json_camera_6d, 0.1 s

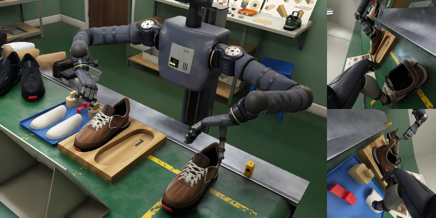R -334 -22 1387, -36 93 10, 80 37 -47, 43, tips 15 7 125, 16 86 125, 6 43 75, -10 40 66, -21 39 60. L 135 125 1083, -33 93 16, 80 36 -47, 96, tips 15 12 123, 21 -106 124, 4 -106 125, -13 -107 122, -28 -104 102. Base. Camera 1608, 9 -85 -51
{"right": {"position": [-0.334, -0.022, 1.387], "rotation": [0.472, 0.090, 0.877, 0.803, 0.368, -0.470], "gripper": 0.043, "thumb": [0.015, 0.007, 0.125], "index": [0.016, 0.086, 0.125], "middle": [0.006, 0.043, 0.075], "ring": [-0.010, 0.040, 0.066], "little": [-0.021, 0.039, 0.060]}, "left": {"position": [0.135, 0.125, 1.083], "rotation": [0.499, 0.029, 0.866, 0.802, 0.363, -0.474], "gripper": 0.096, "thumb": [0.015, 0.012, 0.123], "index": [0.021, -0.106, 0.124], "middle": [0.004, -0.106, 0.125], "ring": [-0.013, -0.107, 0.122], "little": [-0.028, -0.104, 0.102]}, "base": [0.000, 0.000, 0.000]}

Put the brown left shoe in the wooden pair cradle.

{"right": {"position": [-0.333, -0.022, 1.387], "rotation": [0.472, 0.090, 0.877, 0.803, 0.368, -0.469], "gripper": 0.043, "thumb": [0.015, 0.007, 0.125], "index": [0.016, 0.087, 0.125], "middle": [0.006, 0.043, 0.075], "ring": [-0.010, 0.039, 0.066], "little": [-0.021, 0.039, 0.060]}, "left": {"position": [0.133, 0.133, 1.085], "rotation": [0.499, 0.029, 0.866, 0.803, 0.362, -0.474], "gripper": 0.096, "thumb": [0.015, 0.012, 0.123], "index": [0.021, -0.106, 0.124], "middle": [0.004, -0.107, 0.125], "ring": [-0.013, -0.107, 0.122], "little": [-0.028, -0.104, 0.103]}, "base": [0.000, 0.000, 0.000]}
